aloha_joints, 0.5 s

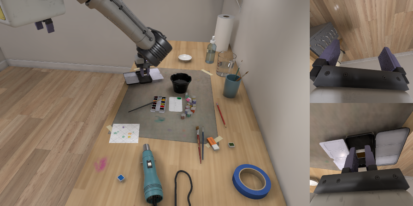R joints 35 26 -65 78 43 -76 -3, 478 -159 53, 0 0 -100, -76 65 0, 19. L joints -10 56 0 114 55 -94 20, 348 458 223, 0 0 -100, 0 100 0, 94. Torso joints 577. Base. Camera -358 -766 635, 67 43 -61, 54 -84 0
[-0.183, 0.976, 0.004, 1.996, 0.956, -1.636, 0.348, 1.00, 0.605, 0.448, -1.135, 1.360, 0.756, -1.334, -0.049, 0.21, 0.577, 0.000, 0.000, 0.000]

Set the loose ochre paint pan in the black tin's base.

[-0.182, 0.975, 0.003, 1.995, 0.955, -1.635, 0.347, 1.00, 0.599, 0.395, -1.161, 1.211, 0.752, -1.237, -0.080, 0.16, 0.578, 0.000, 0.000, 0.000]
